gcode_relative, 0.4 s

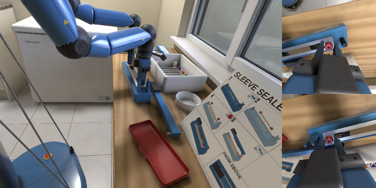R 548 -118 865, 0 0 -100, 39 92 0, 33. L 628 112 865, 0 0 -100, 71 70 0, 33. Base. Camera 114 -689 1255, 52 66 -54, 83 -55 11

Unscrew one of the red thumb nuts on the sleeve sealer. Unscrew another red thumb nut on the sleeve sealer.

T1 G91 G1 X0.0 Y-0.9 Z-0.9 A0.0 B0.0 C-48.0 S32.8
T2 G91 G1 X0.3 Y0.2 Z-0.1 A0.0 B0.0 C-48.0 S32.6
